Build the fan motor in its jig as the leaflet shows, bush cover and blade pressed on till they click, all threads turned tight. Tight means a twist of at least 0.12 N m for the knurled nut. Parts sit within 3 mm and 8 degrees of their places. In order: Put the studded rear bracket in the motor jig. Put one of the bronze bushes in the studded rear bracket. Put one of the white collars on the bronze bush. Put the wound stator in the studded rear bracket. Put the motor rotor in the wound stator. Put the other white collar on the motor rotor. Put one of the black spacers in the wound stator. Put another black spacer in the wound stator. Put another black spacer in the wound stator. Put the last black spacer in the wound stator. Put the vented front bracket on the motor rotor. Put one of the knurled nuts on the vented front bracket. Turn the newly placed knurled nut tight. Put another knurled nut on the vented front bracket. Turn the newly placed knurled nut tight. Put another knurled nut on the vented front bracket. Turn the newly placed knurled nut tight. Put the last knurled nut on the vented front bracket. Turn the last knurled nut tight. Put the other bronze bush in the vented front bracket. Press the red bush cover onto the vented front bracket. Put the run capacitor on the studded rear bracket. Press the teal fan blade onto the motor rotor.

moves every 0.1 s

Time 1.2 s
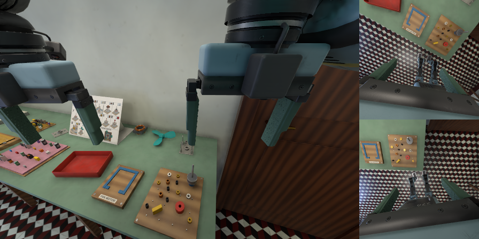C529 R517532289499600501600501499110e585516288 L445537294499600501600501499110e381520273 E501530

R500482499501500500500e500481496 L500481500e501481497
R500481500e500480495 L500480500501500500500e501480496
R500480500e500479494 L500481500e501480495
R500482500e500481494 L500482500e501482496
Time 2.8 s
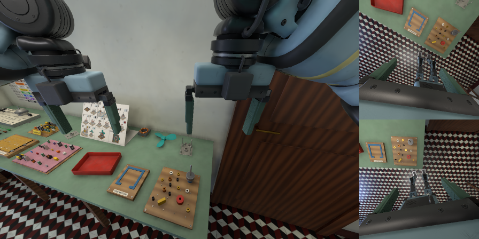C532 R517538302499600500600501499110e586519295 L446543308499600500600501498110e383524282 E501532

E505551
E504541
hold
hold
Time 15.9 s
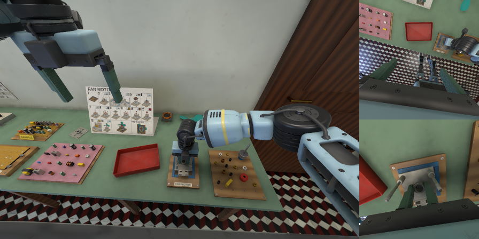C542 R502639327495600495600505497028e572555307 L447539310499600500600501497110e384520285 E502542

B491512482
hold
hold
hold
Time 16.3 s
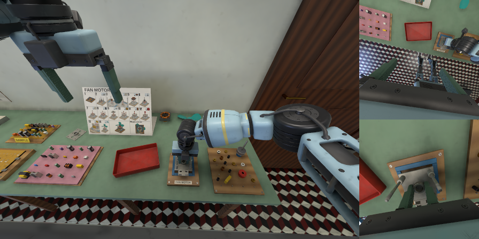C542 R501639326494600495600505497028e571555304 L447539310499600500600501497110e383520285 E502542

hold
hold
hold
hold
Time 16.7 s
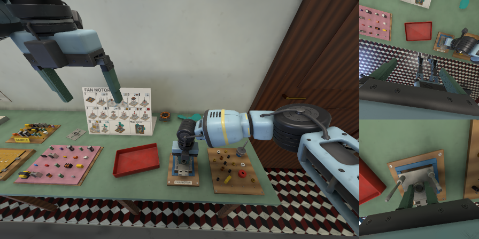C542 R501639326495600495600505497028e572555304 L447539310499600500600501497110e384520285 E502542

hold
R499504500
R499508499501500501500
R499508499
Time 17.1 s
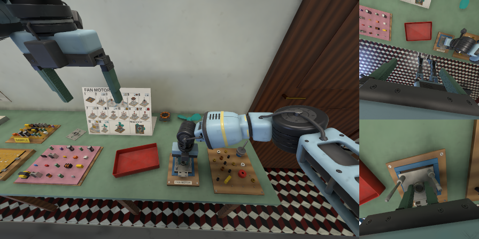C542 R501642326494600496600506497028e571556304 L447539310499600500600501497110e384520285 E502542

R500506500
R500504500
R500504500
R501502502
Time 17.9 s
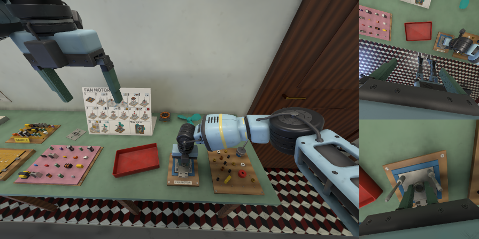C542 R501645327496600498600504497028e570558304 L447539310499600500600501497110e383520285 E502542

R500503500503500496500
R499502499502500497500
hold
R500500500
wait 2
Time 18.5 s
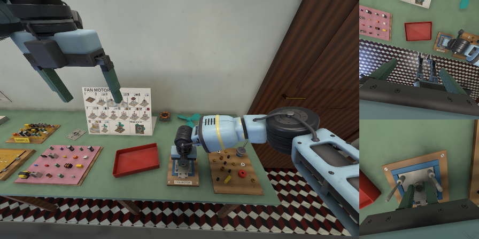C542 R501646327499600501600501497028e568557304 L447539310499600500600501497110e383520285 E502542

R500501500500500500510
R500501500500500500508
hold
hold
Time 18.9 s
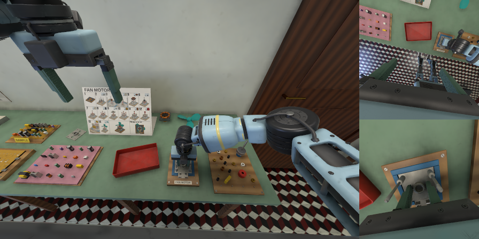C542 R501646327499600501600501497036e568557304 L447539310499600500600501497110e383520285 E502542

R500491500
R500476500
R500461500
R500451500
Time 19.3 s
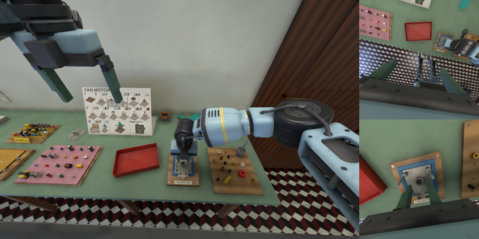C542 R501633326499600501600501497036e570552305 L447539310499600500600501497110e383520285 E502542

R510453502500502500500
R527465505500504500500
R541481508499506500493e535484492
R549495510499507500500
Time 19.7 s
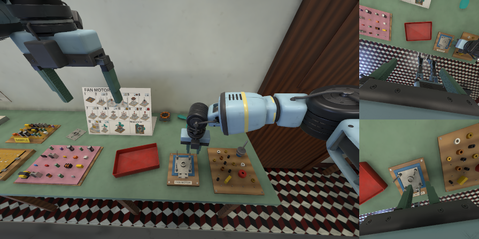C542 R514620329499600501600501490029e581541302 L447539310499600500600501497110e383520285 E502542

R552507510499507499500
R552513510500507499500
R550517509500507499500
R549520509499507499500
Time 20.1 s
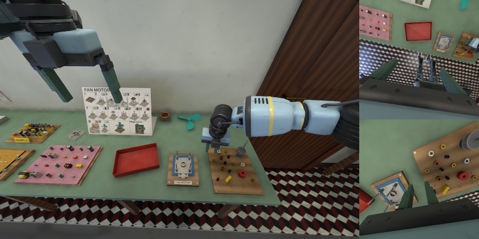C542 R537626334500600500598500480029e598543297 L447539310499600500600501497110e383519285 E502542

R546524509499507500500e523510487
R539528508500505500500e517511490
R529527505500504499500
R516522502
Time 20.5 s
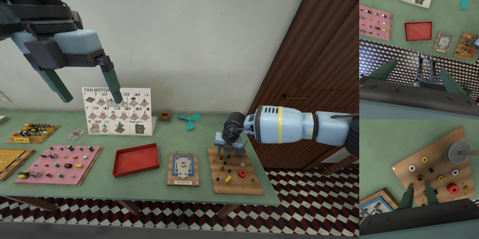C542 R552638337500600499596500472029e605549292 L447539310499600500600501497110e383520285 E502542

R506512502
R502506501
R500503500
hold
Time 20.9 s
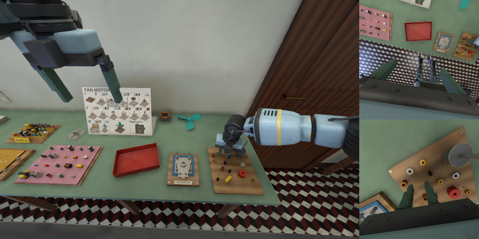C542 R553640337500600500596500472029e606551292 L447539310499600500600501497110e383519285 E502542

hold
hold
R488494505
R477491510
R476496511
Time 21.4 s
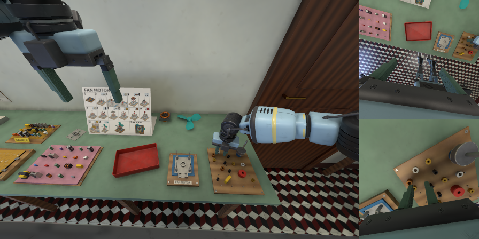C542 R548638339500600500596500472029e602551294 L447539310499600500600501497110e383520285 E502542

R481505508500501500500
R490506504
R497503502
hold
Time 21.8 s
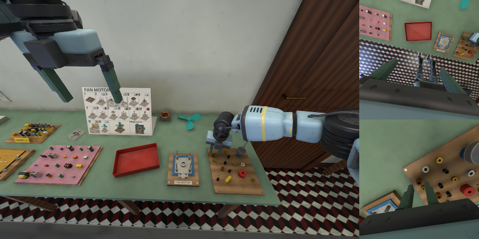C542 R543640341500600500596500471029e597552297 L447539310499600500600501497110e383519285 E502542

hold
hold
R500508499
R500514499
R500514499
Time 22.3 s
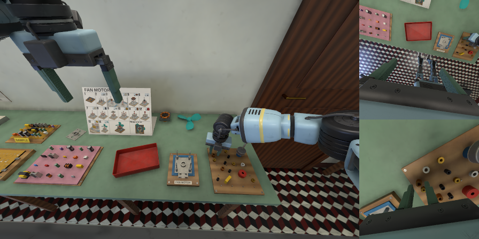C542 R543643341500600500596500471029e596554297 L447539310499600500600501497110e383520285 E502542

R500508501
R500506500
R500504500
hold
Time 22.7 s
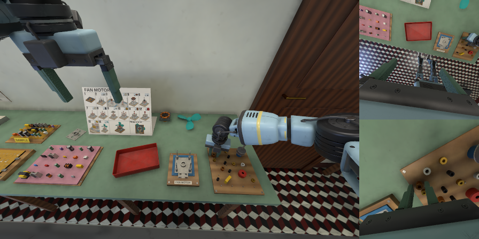C542 R543646341500600500596500471029e596556297 L447539310499600500600501497110e383520285 E502542

hold
R500500500500500500484
hold
hold
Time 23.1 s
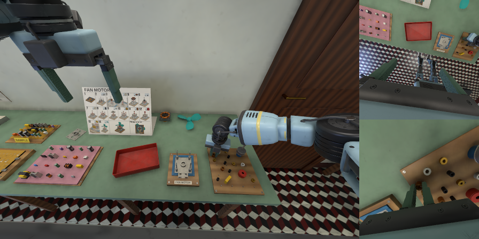C542 R543646341500600500596500471016e596556297 L447539310499600500600501497110e383520285 E502542

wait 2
R501500500500500500494
hold
R500500500
hold
R500499500
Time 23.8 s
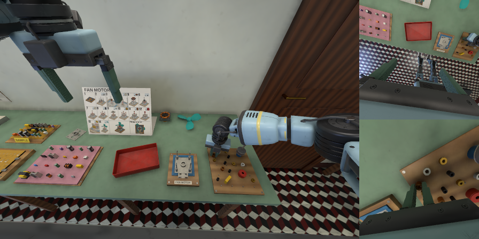C542 R543646341500600500596500471016e596556297 L447539310499600500600501497110e383520285 E502542

R500496500
R498489499
R491476497500498499500
R482465494500496498500e494477504
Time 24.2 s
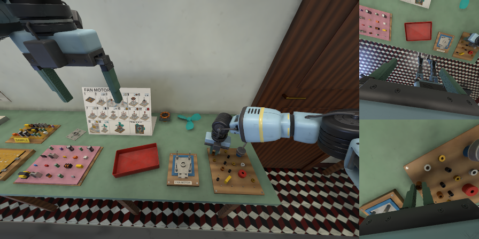C542 R540639340501600500596499473016e596553297 L447539310499600500600501497110e383520285 E502542

R471463490499495497500e485476507
R463466487498494496500e477479509
R459470486499493496500e471483511
R457474486499493496500e467485510
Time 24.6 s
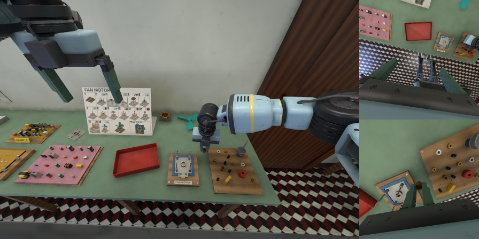C542 R524624334507600499598493483016e587543301 L447540310499600500600501497110e383519285 E502542

R455479485499492495500
R454484485499492495500
R456499485499492496500
R461513487500493496500
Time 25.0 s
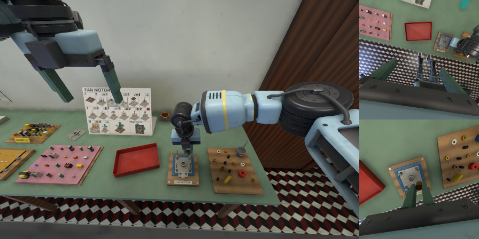C542 R505621328514599499599486495016e569541305 L447540310499600500600501497110e384520285 E502542

R477532492
R493542497
R501536500
R501523501
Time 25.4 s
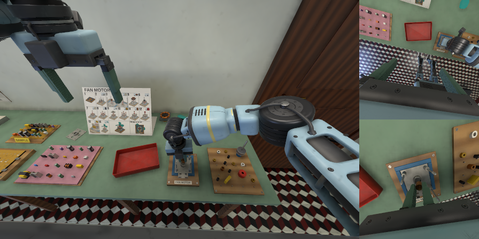C542 R501636326515599499599485497016e560550305 L447540310499600500600501497110e383520285 E502542

R500512500
R500505500
hold
hold
hold
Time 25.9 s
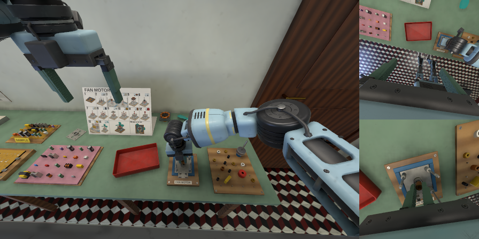C542 R501638326515599500599485497016e560552305 L447540310499600500600501497110e383520285 E502542

R501503500
R501505499
R501505499
R500504500500499500500
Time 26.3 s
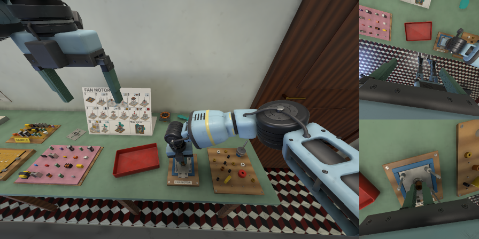C542 R501640326515599500599485497016e560553305 L447540310499600500600501497110e383520285 E502542

R499503501
R499502500
R499502500
R499502500
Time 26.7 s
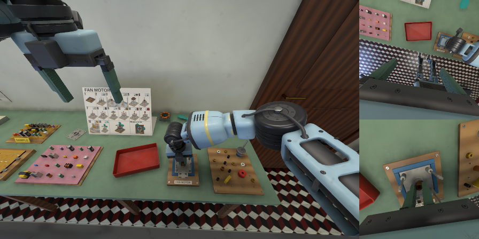C542 R501641326515599500599485497016e559554305 L447540310499600500600501497110e383520285 E502542

hold
hold
R500501500500500504500
R501502499500500509500
R502502500500500511500e522499500
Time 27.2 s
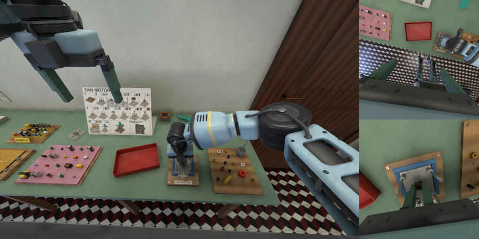C542 R501641326509600500600491497016e563555305 L447540310499600500600501497110e384520285 E502542

R502502500500500509500
R501504500500500505500
R500504500
R500503500
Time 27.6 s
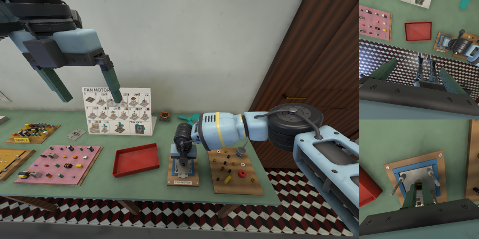C542 R501643326500600500600500497016e568555305 L447539310499600500600501497110e383519285 E502542

hold
hold
R500501500500500500510
R500501500500500500509
hold
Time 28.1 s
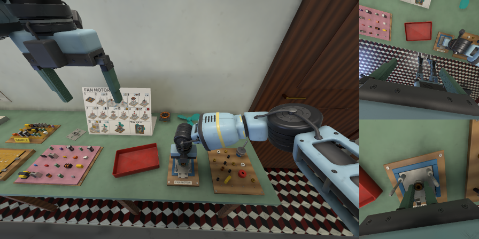C542 R501643326500600500600500497025e568555305 L447539310499600500600501497110e383520285 E502542

hold
R500494500
R500481500
R500466500
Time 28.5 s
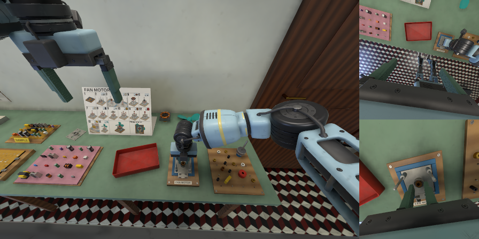C542 R501637326500600500600500497025e569553305 L447539310499600500600501497110e383519285 E502542

R500457500
R509458504500503500500
R526467511500507500500
R540481516500510500503
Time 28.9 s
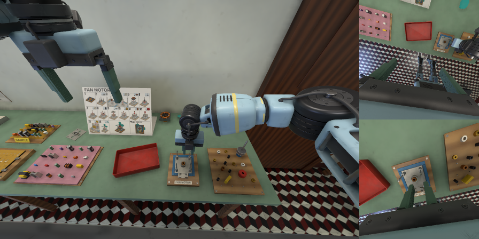C542 R509621329500600501600500491025e576543304 L447539310499600500600501497110e384519285 E502542

R548496519500511500500
R551507520499512500500
R550513520499512500500e529504490
R549517520500512500500
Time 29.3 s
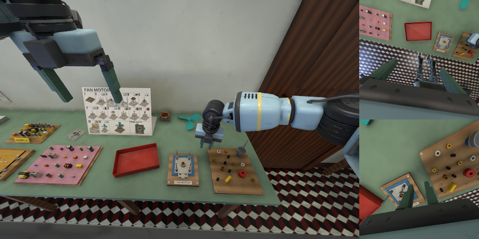C542 R531624338499600500596500473028e591543300 L447539310499600500600501497110e383520285 E502542

R548520520501512500500
R545525517500511499500
R538527515500509500500
R528526512500507500500
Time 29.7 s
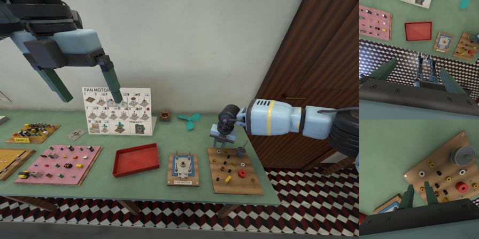C542 R549635346499600500591500458028e599549296 L447539310499600500600501497110e383520285 E502542

R516522507
R506514503500502499500
R502507501
R500503500501500500500
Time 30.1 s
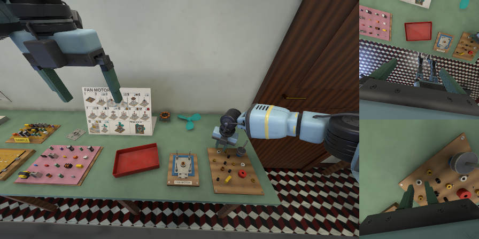C542 R552640347500600500589500455028e599553296 L447539310499600500600501497110e384520285 E502542

hold
hold
hold
R499510499
R499519499
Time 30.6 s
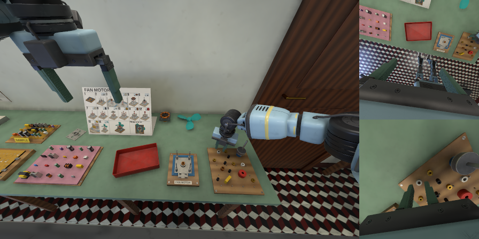C542 R552642347500600500590500456028e599554296 L447539310499600500600501497110e383519285 E502542

R499518499
R500510500
R500506500
R500504500
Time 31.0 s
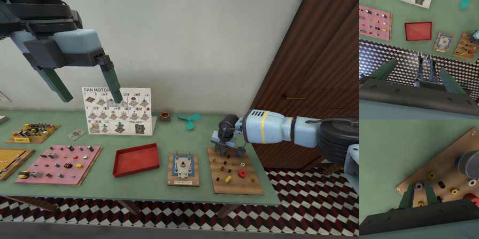C542 R552648347500600500590500456028e598558296 L447539310499600500600501497110e383520285 E502542

hold
hold
R500500500500500500484
hold
